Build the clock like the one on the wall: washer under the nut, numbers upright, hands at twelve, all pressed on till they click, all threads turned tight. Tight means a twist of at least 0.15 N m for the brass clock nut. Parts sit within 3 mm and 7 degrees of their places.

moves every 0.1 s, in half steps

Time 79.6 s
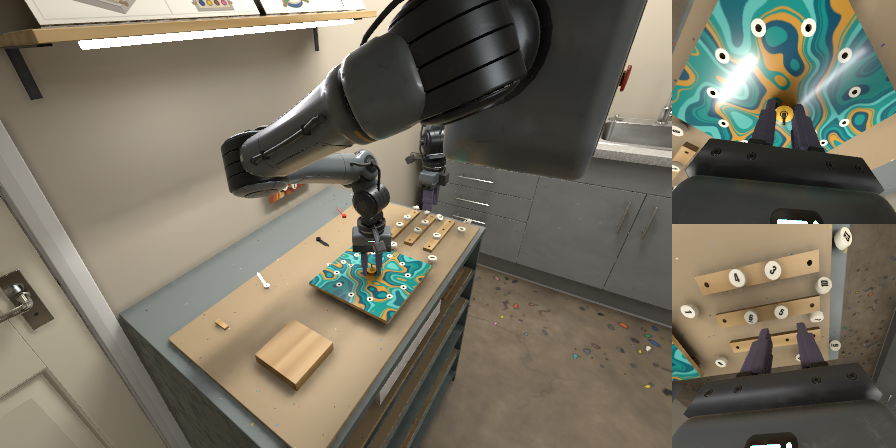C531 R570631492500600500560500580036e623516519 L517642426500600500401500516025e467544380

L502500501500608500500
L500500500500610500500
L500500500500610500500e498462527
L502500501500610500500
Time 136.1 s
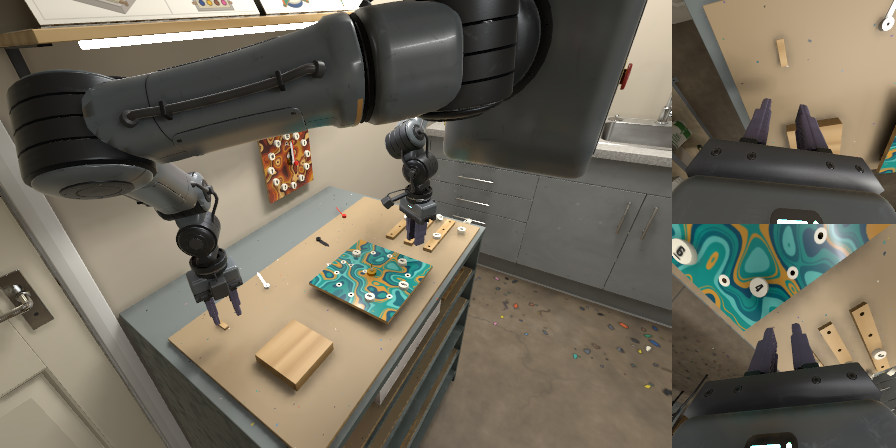C531 R552633449500600500454500589031e573532510 L434631382500600500585500553036e446515326

R570512579e621474548
R570512579e627472538
R568512577
R562514572e632480513
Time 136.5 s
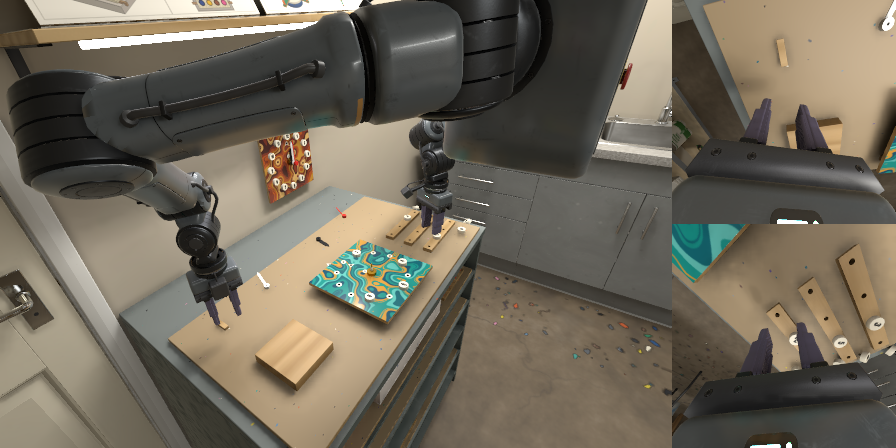C531 R567635466500600500454500589036e600526518 L434631382500600500585500553036e446515326

R547516552
R530518533
R511512515
hold
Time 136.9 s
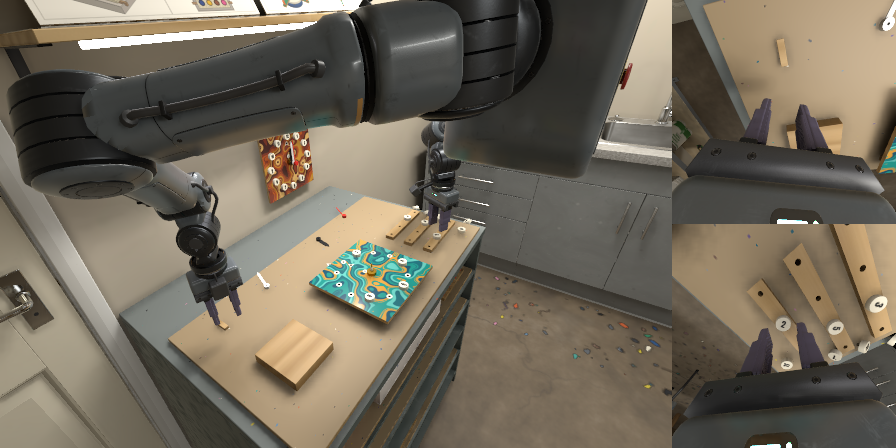C531 R572638473500600500454500589036e614525518 L434631382500600500585500553036e446515326

hold
hold
R498520499
R498538499
R500540497497500500500
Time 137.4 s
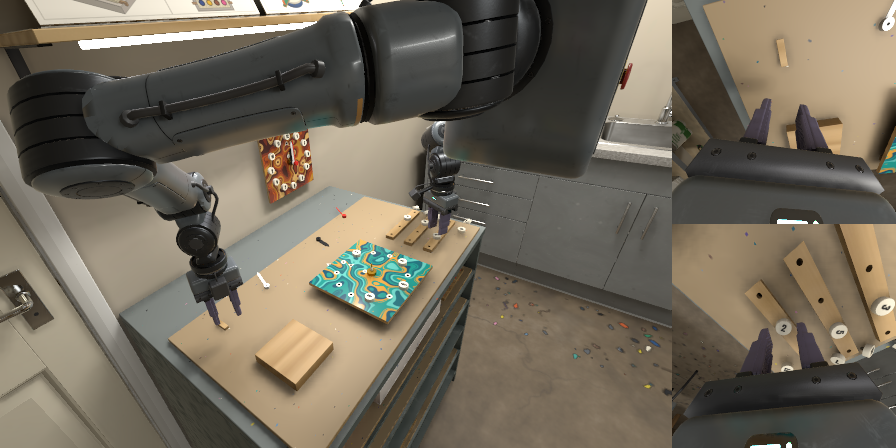C531 R572642472500600500454500589036e613527518 L434631382500600500585500553036e446515326

R500532500
R502518501500500500500
hold
R500500500
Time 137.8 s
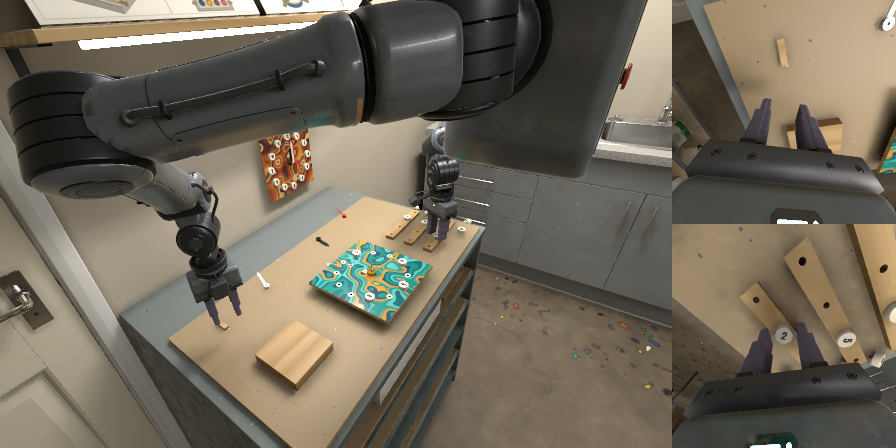C531 R572647472500600500454500589036e612529517 L434631382500600500585500553036e446515326

R500500500500500500464
hold
hold
hold
hold
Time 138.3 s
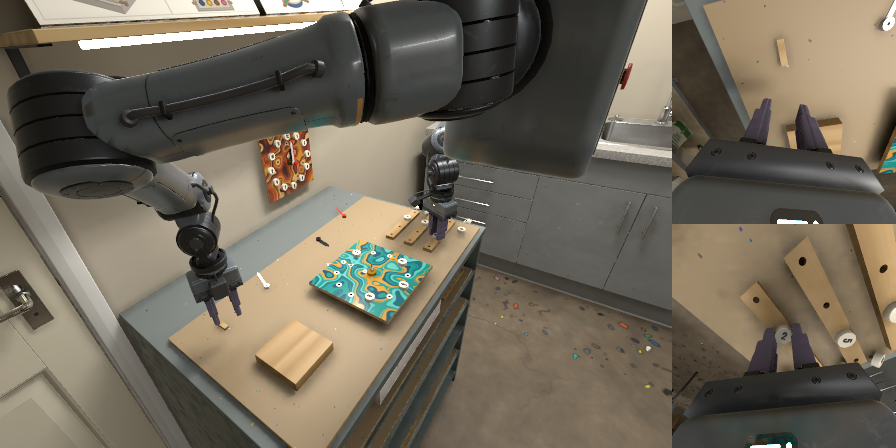C531 R572647472500600500454500589023e612529517 L434631382500600500585500553036e446515326

hold
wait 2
R500490500
R498476499
R491464498500504500500
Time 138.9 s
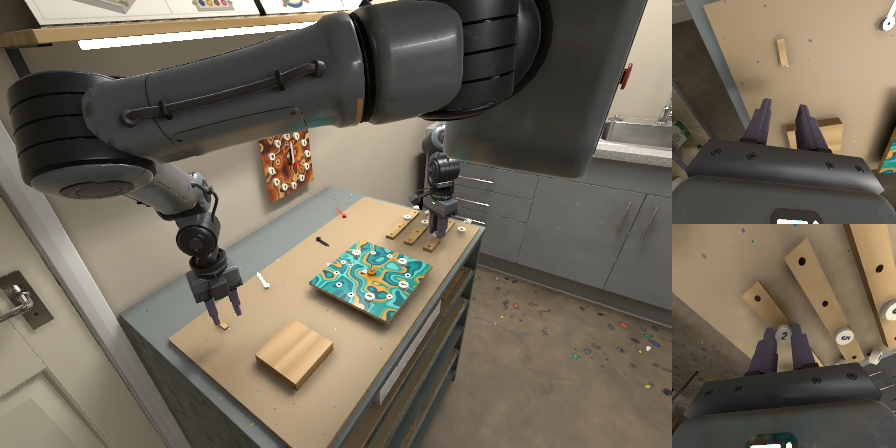C531 R572644472500600500454500589023e613528518 L434631382500600500585500553036e446515326

R479458491500508500500
R445468475500516500500
R413482461500522500500
R395490454500524500500e374522486
